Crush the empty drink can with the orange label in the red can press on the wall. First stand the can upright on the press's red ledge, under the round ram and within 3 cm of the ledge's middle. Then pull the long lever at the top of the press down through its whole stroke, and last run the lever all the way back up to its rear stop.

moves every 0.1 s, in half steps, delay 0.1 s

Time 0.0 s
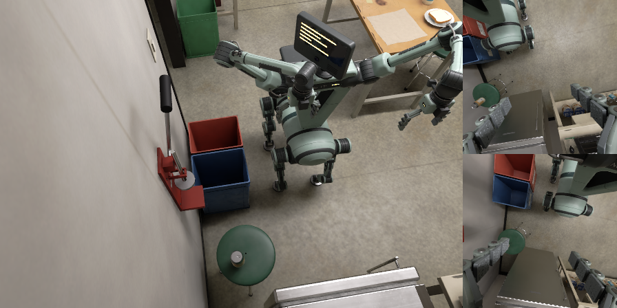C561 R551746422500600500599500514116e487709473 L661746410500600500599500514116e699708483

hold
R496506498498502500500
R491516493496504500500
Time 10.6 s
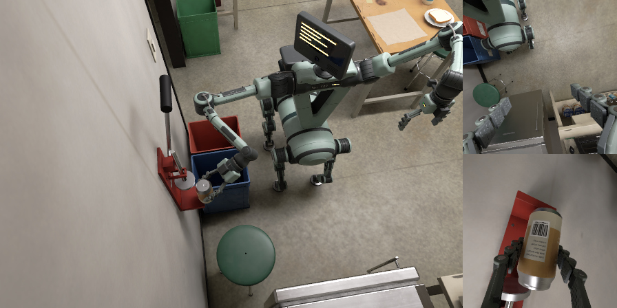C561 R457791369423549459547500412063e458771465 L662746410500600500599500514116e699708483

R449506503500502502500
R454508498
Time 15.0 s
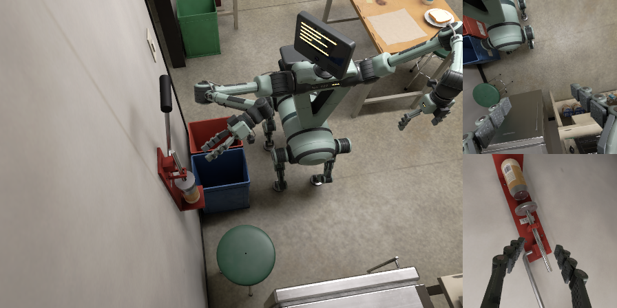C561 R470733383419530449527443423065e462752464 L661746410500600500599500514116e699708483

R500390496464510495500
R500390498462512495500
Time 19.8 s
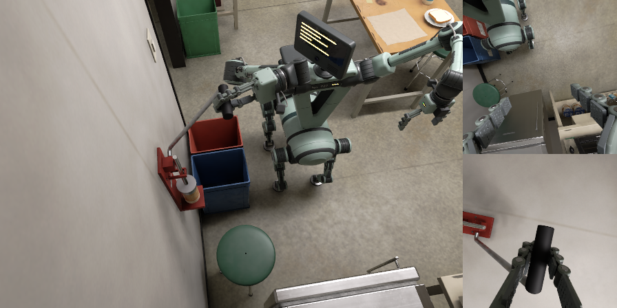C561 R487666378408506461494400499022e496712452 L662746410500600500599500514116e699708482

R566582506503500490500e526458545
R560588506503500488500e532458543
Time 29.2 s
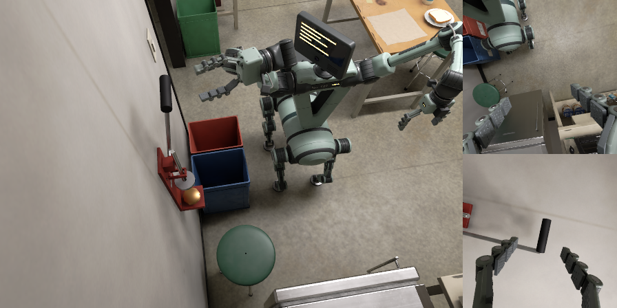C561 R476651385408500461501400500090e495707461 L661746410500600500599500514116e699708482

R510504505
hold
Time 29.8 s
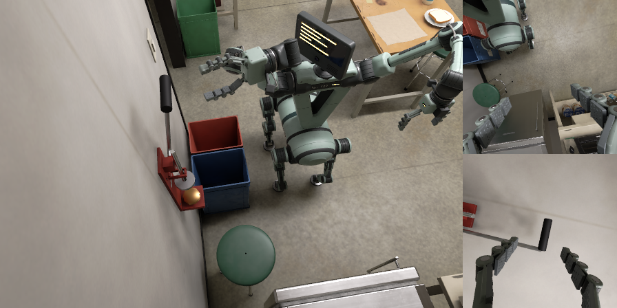C561 R478652385408500461500400500090e495707461 L661746410500600500599500514116e699708482

hold
hold
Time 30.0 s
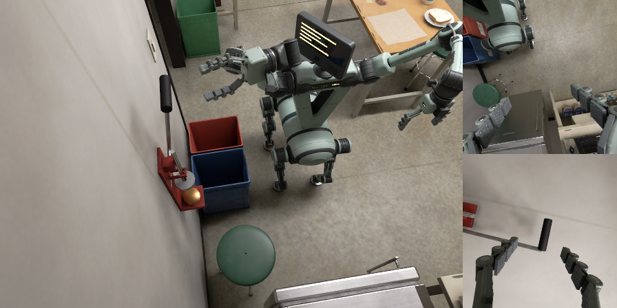C561 R478652385408500461500400500090e495707461 L661746410500600500599500514116e699708482

hold
hold
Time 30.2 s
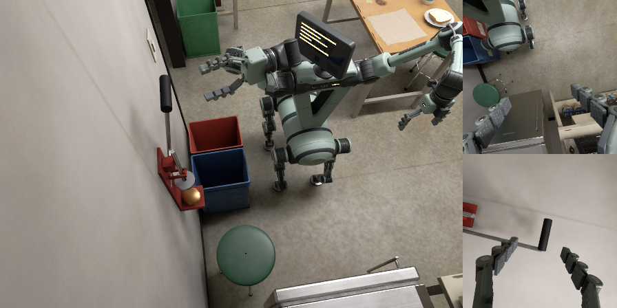C561 R478652385408500461500400500090e495707461 L662746410500600500599500514116e699708483

done
